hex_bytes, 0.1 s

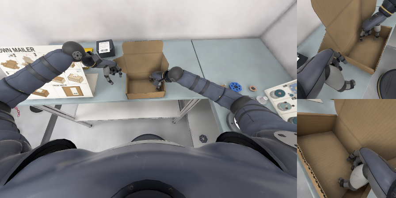R 38 582 386, -11 99 -7, -56 -1 83, 35, tips 16 16 123, 14 89 125, 6 43 73, -10 41 65, -22 40 61. L -182 472 356, 17 94 -30, -53 -17 -83, 34, tips 15 -13 124, 15 -81 125, 6 -43 74, -10 -40 66, -21 -39 60. Base. Head -2 64. Camera 1449, 0 90 44, 100 0 0

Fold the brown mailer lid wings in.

8008008008008008005DB7F37F48028047718148008008008008008008008008007D180B7FC9319A671FA49800800800800800800800800800800800800800800800800800800800800
